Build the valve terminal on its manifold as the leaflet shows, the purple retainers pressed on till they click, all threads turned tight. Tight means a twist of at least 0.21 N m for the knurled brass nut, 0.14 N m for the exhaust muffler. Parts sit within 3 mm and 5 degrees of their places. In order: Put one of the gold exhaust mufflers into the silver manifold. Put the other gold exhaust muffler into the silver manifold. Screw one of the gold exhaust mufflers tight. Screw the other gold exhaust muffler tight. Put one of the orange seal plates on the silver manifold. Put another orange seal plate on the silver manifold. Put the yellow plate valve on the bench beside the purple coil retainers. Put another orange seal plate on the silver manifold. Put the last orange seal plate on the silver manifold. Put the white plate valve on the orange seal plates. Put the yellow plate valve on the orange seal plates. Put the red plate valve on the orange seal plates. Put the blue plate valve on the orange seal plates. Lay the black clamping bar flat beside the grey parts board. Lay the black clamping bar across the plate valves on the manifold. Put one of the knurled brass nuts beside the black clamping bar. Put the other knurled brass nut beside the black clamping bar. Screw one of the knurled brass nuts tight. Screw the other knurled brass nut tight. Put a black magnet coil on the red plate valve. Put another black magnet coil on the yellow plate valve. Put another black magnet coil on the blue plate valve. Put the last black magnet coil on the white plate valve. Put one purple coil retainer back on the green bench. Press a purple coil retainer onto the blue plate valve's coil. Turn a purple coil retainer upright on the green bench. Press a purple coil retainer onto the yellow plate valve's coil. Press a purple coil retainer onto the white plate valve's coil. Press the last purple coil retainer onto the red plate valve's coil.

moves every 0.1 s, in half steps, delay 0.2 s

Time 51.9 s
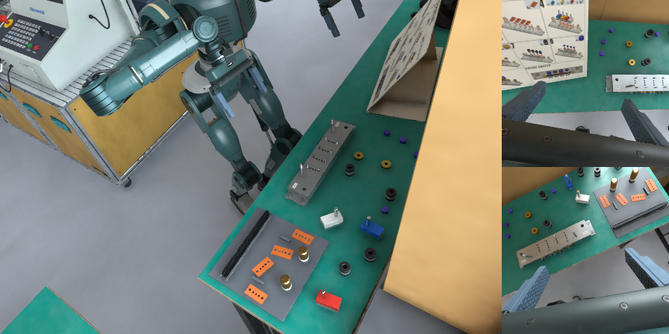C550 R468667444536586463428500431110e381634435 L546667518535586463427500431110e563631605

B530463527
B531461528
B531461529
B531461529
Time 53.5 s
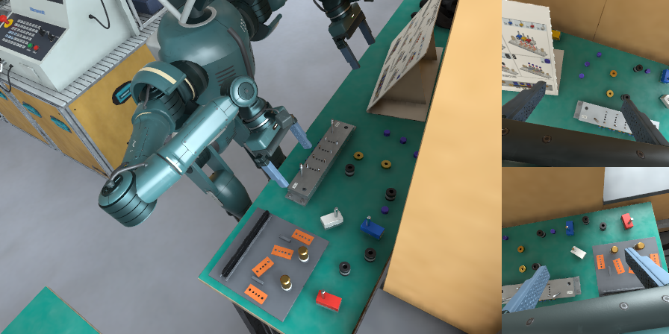C550 R496667387545586474450500414110e416634354 L550667480544586474449500414110e542631568

hold
hold
hold
hold
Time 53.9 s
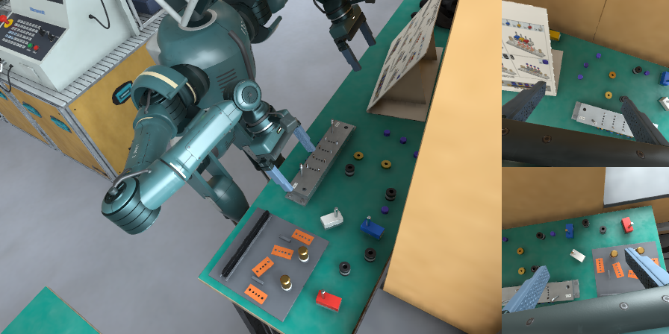C550 R498667385545586475451500413110e418634349 L551667479544586474450500413110e541631566

hold
hold
L508514532502468508500
R499504498 L516528564506434515500
R498528488504502507500 L521538582505412522500
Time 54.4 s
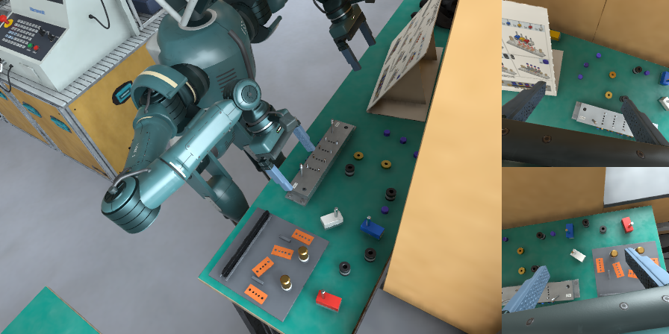C550 R497667386545586475451500413110e418634350 L551667479544586475452500412110e541632566

R496560475508504514460 L518538584503404526500
R494590463513504520460 L515538583496398527500
R491608457516506525460 L514536577494398526500e482514530
R489618454519508531460 L513536575490398524500e473512539
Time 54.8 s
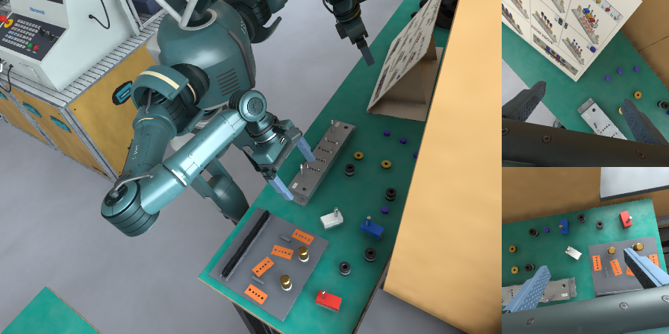C550 R497675382539589477449500414103e417636349 L555674496536593504513499401110e541634568

R488620452520508533460 L513534570486398521500
R488620452520508533460 L515534569480398518500
R487616455520508528500 L516536568478398514500
R490604460518506525500 L519536569475402509500
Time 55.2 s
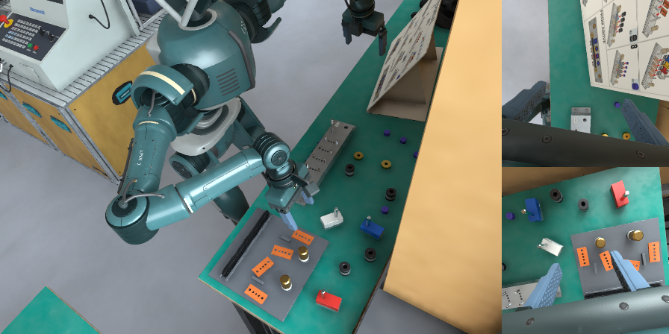C550 R494700372517598489445500417067e415643349 L558682511511598514577500436110e535637575

R491586466512504518500 L519534565478412505500
R496550480506502511500e519508501 L514522543488446502500
L504508516496480500500
L500500500
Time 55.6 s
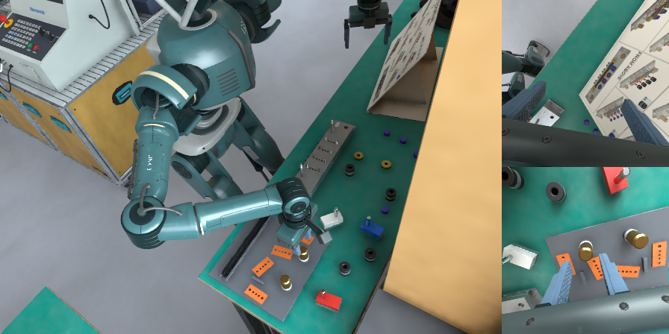C550 R492720365500600499441500419041e419650349 L562689525500600501600500497110e523641587

hold
hold
hold
R503514501
R504530503 L500500500
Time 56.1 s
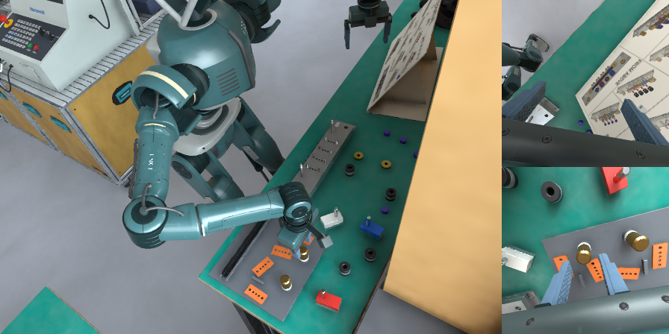C550 R492720364500600500441500419041e420650349 L562689526500600500600500501110e521642589

R502544504
R501548502
R500536500
R500522500500502500476
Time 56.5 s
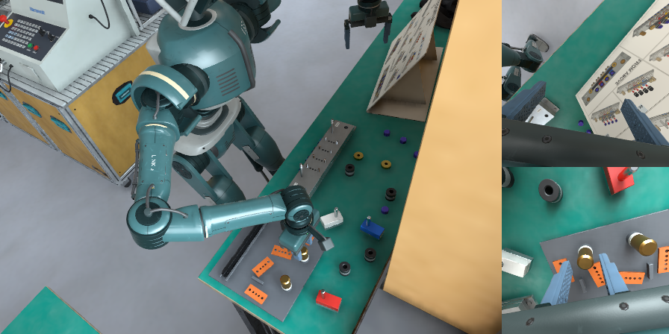C550 R493726365500600500441500419041e421651350 L562689526500600500600500500110e521642589

hold
R500502500500500500500
hold
hold
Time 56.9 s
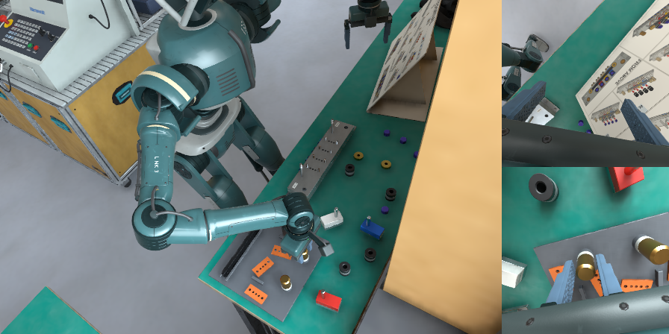C550 R493731365500600500441500420027e422653350 L562689526500600500600500500110e521642589

hold
R500494500
R500468504500500500490
R505440513
R519430549
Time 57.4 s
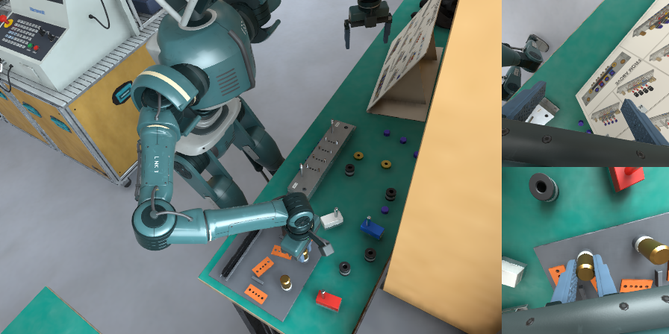C550 R493731365500600500441500419024e422653350 L562689526500600500600500500110e521642589

R536442588
R545466614501498502500
R550486623e596506519
R549498626500498500500e603506526
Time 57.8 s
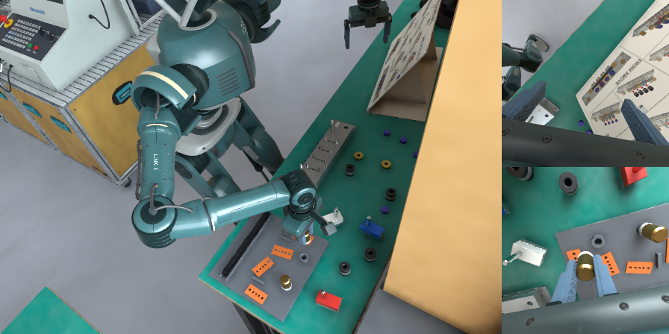C550 R496718374500600500441500419024e426650350 L562689526500600500600500500110e521642589

R549500626
R550500627502498499500
R552500626502498499500
R551502625
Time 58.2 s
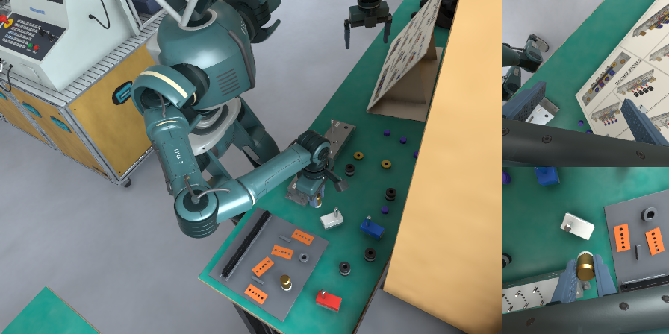C550 R507717400500600499442499419023e447652355 L562689526500600500600500500110e521642589

R551500625500498500500
R551500625
R549500626502498499500
R550500627
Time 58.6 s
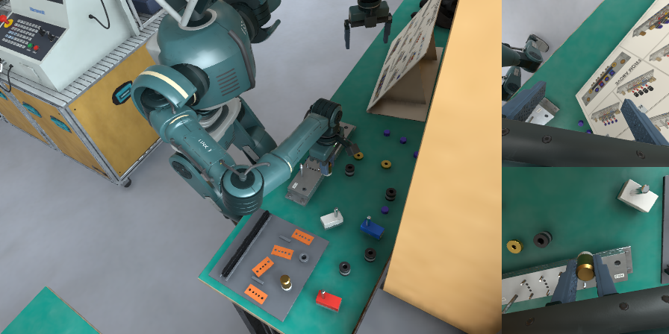C550 R517717426499600500443499418023e469655369 L562689526500600500600500500110e521642589

R552498626501498497500
R551500625
R549506621500498500500
R543518604
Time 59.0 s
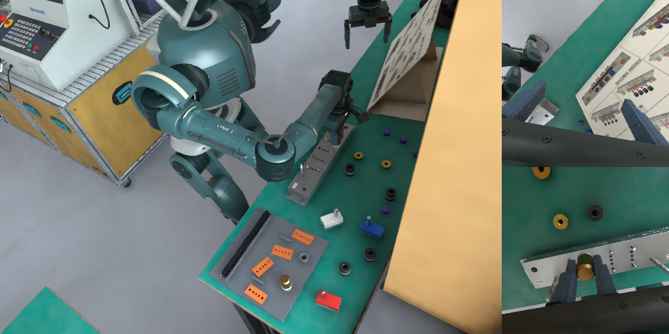C550 R528717452499600500444499417023e486656390 L562689526500600500600500500110e521642589

R535526581
R520520546
R508508514501498497500
hold
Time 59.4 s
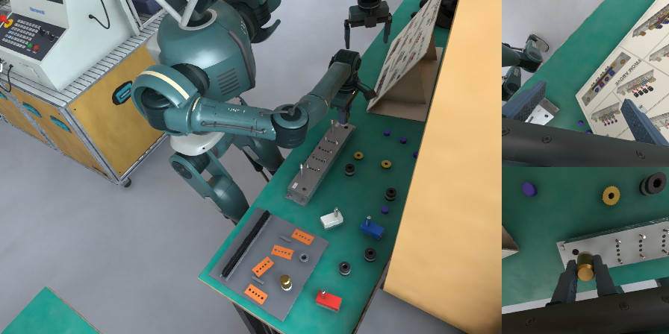C550 R537720474499600499444499417023e494658413 L562690526500600500600500500110e521642589

hold
hold
hold
R504518500
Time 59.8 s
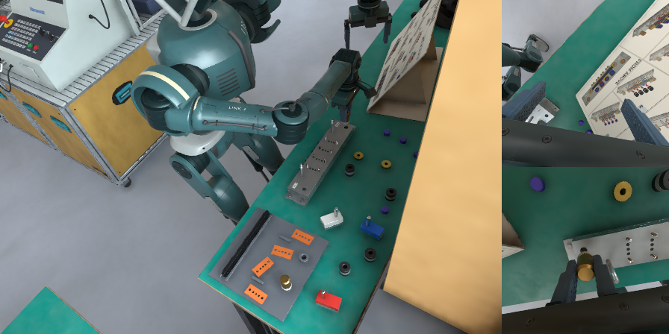C550 R537721476500600500445500416023e494658415 L562689526500600500600500500110e521642589

R507532501
R505530502
R503516501
R500510500
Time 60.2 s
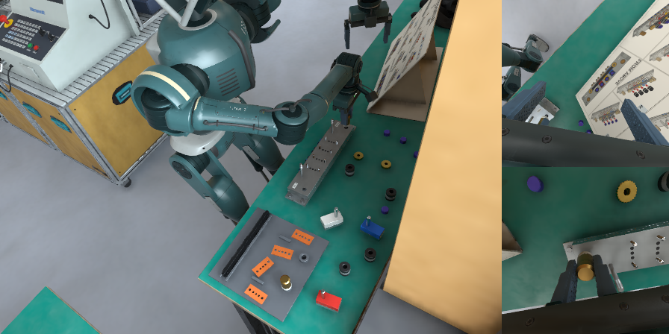C550 R538725476500600500445500416023e494660416 L562689526500600500600500500110e521642589

R500510500
hold
hold
R502506499500550500500
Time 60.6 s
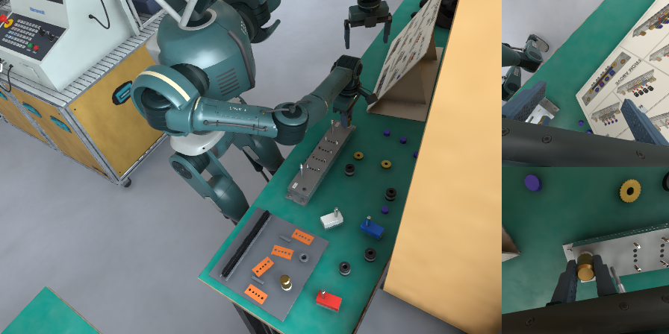C550 R538726476500600500445500416023e493661417 L562689526500600500600500500110e521642589

R502506499500598500500
R502506499500622500500
R502506499500622500500
R502506499500624500500
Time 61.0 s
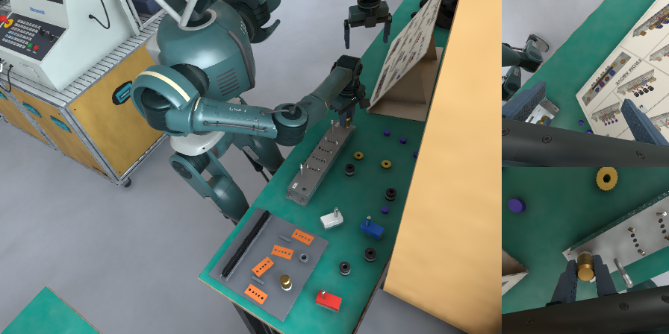C550 R538727476500600500415500447023e493662417 L562689526500600500600500500110e521642589

R502506499500624500500e493522499
R502506499500624500500
R502506499500616500510
R502506499500576500500
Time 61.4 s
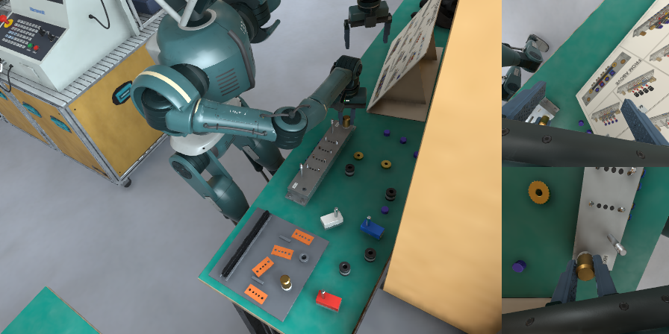C550 R538727476500600500405500531023e493664417 L562689526500600500600500500110e521642589

hold
hold
R500494500
R500468500
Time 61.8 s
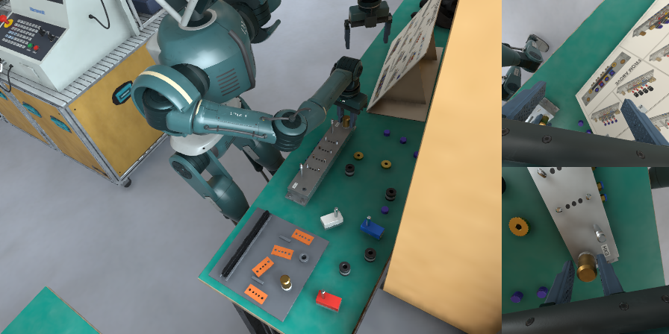C550 R538727476500600500427500569033e492667417 L562689526500600500600500500110e521642589

R496440493500498500500
R482428462499488498500
R465438423500476500507
R454462393500468500500
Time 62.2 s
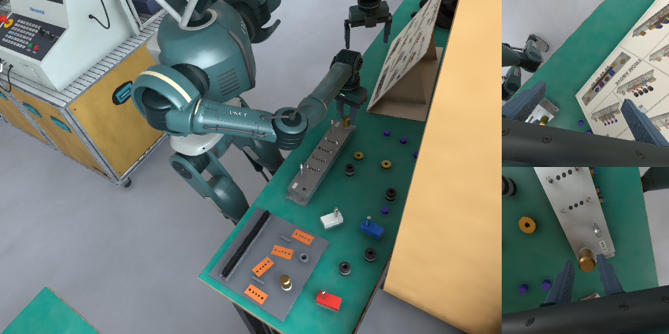C550 R538719475500600500426500568033e493664416 L562689526500600500600500500110e521642589

R447484381500464500500e453500380
R445498377499462503500
R444502376499462503500
R444500376498462501500
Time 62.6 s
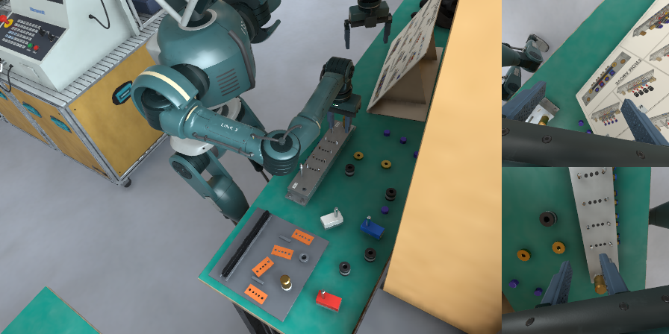C550 R528712453501600500413501549040e487660394 L562690526500600500600500500110e521642589

R443500376498460501500 L498502496500494500500
R443502376499460503500 L488514474500468500500
R444502376501458502500 L478526451500438500460
R444502376501458502500 L470534432500416500460
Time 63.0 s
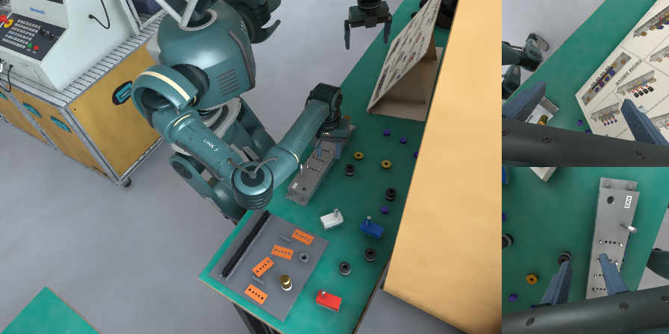C550 R517712428501600500403501523040e471659372 L561690525500600500600500504110e521642589

R445500377498460501500 L468538428500402500460
R445500377498460501500 L467538429500396500460
R445500377498460501500 L468536431500396500460
R445502377500460500500 L468536431499396498460e545498453
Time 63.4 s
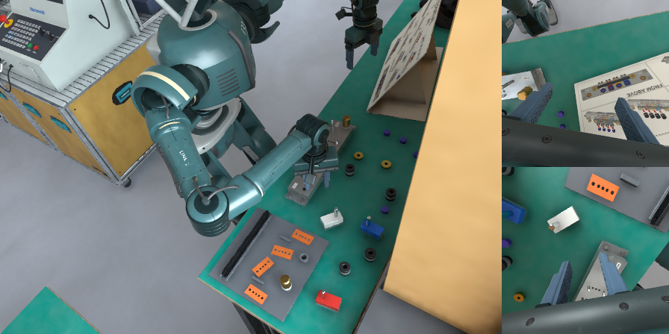C550 R505712403501600500400501494040e449656357 L555697511500600500579500561086e528642583

R444502380500460500500 L468536433499394498466e545496449
R444500378498460501500 L470534432499394498500e542502443
R445500377498462501500 L470534432498394501500e541512437
R447504376498464501500 L469536430498394501500e539516434
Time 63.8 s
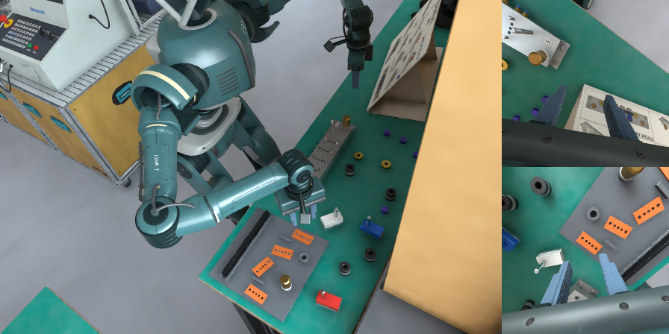C550 R493712377501600500406501466040e426652350 L548705497501600500517499599050e537642573

R449516384500466500500 L468538428500396500500e538522427
R458538409501470502500 L467538427500400500500e535520422
R472552436498476501500 L468534431499412498500e528522426
R486540466498486501500 L480522459499444498500
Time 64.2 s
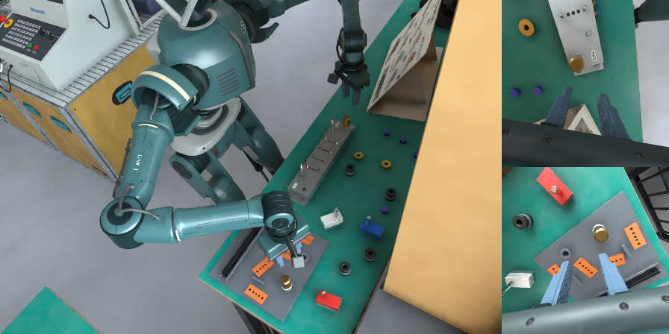C550 R483714353501600501417501444040e409649350 L542712483500600501446499584038e546646559

L491508484498478501500
hold
hold
L500500500500500500500
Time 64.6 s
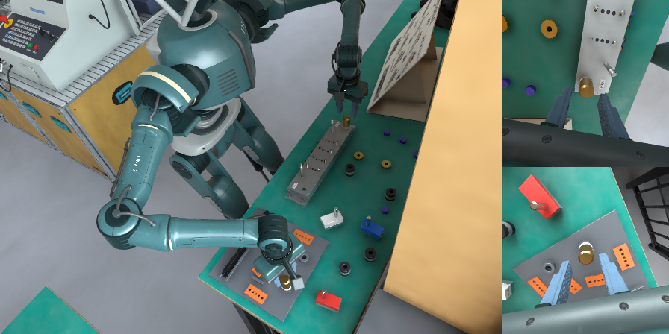C550 R480721347500600500422500437040e407650350 L538716475500600500421500561038e550649548

hold
R500508500 L501508502
R499520498 L500522504
R496536497 L498538505
R499546498 L499546503
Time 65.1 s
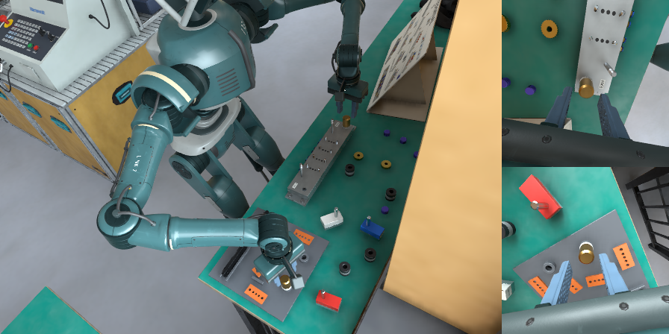C550 R480721347500600500422500437040e407650350 L538716475500600500421500561038e550649549

R500542500 L500542500
R500528500 L500528500
R500514500499500498476 L500514500500500500478
hold
